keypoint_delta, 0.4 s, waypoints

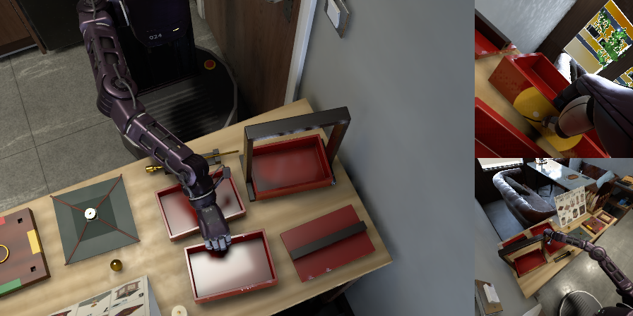R -36 1264 307, 14 94 -30, 38 -33 -86, 1, tips 14 33 104, 18 47 106, 3 45 105, -10 44 101, -23 46 91. Base. Camera 1301, 0 92 38, 100 0 0

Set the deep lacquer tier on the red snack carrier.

R499448504501499496498502503t502535479i498476488m501491495r500496498l500500500
